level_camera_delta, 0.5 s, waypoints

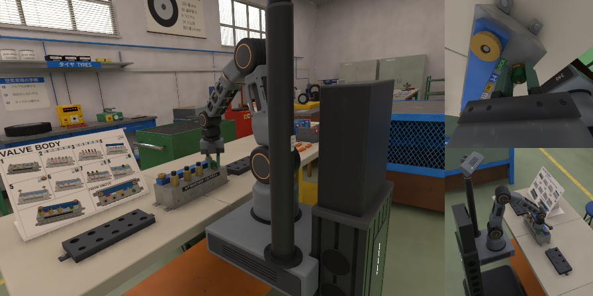R -58 312 989, 0 100 1, 100 0 0, 25. Base. Camera 1262, -2 24 97, 100 7 0

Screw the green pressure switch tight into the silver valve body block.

R500500500500625502475
